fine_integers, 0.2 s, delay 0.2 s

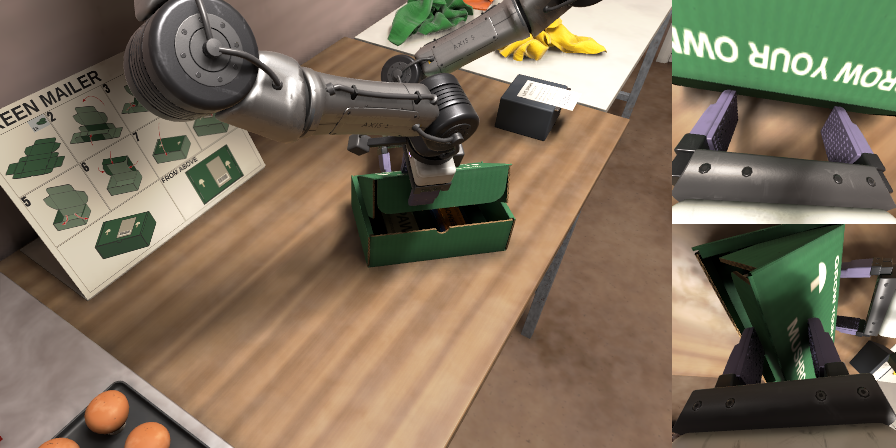R 179 21 938, -35 7 -93, -91 20 36, 48. L 55 85 847, 63 -14 -77, -21 -98 0, 90. Base. Camera 757 -327 1476, -68 25 -69, 36 93 -1
17890,2118,93769,18065,-22432,-4146,4847,5489,8469,84697,28675,-3050,10378,8988,0,0,0

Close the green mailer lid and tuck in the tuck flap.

17812,2097,93406,17898,-22223,-4548,4779,5491,8452,84693,28676,-3034,10377,8988,-1,0,0
